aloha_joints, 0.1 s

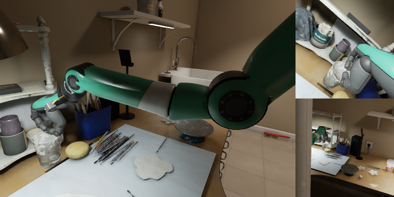R joints 35 29 67 -8 -49 4, 712 -449 126, 10 -18 -98, 77 -60 19, 4, tips 24 41 133, 27 75 135, 9 54 93. Camera 532 145 439, -25 -91 -32, -97 25 4
[0.610, 0.511, 1.171, -0.136, -0.850, 0.077, 0.03, 0.024, 0.041, 0.133, 0.027, 0.075, 0.135, 0.009, 0.054, 0.093]

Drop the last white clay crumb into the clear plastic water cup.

[0.634, 0.423, 1.323, -0.107, -0.910, 0.036, 0.03, 0.024, 0.041, 0.133, 0.027, 0.075, 0.135, 0.009, 0.054, 0.093]
